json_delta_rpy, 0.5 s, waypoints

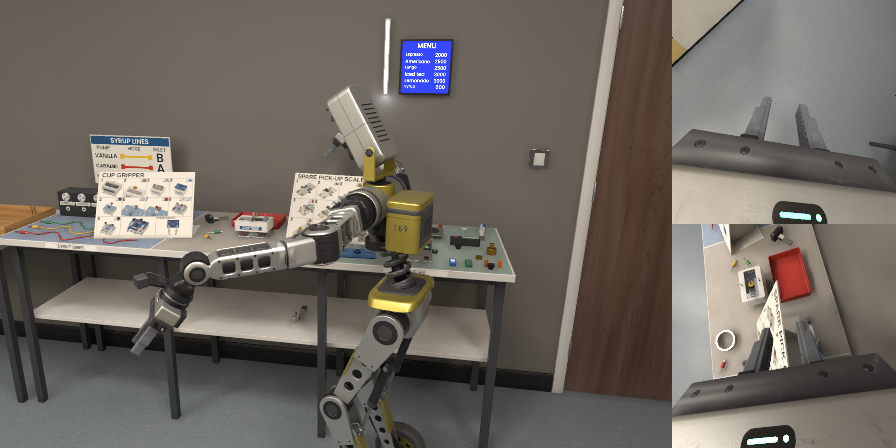R 480 -524 1214, 65 16 -75, 24 -97 0, 32. L 283 816 1008, 47 41 -78, 67 -75 1, 34. Base. Camera -529 1560 1591, 40 -87 -29, -91 -42 1

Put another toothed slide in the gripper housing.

{"right": {"position": {"x": -139.3, "y": -124.3, "z": -16.5}, "rotation": {"roll": 0.3, "pitch": -1.2, "yaw": -0.9}}, "left": {"position": {"x": 0.0, "y": -0.2, "z": -0.2}}, "base": {"forward": -0.2, "left": 0.0, "turn_left": 0.0}}
